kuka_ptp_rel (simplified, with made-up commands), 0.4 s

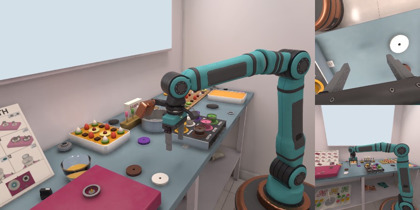R joints -69 7 90 0 82 54, 306 626 108, 0 -1 -100, -26 97 -1, 85. Base. Camera -202 1181 524, 69 -64 -33, -68 -73 -2

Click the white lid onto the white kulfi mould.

PTP_REL {A1 -2.96, A2 6.28, A3 -4.02, A4 0.01, A5 -2.29, A6 2.97}
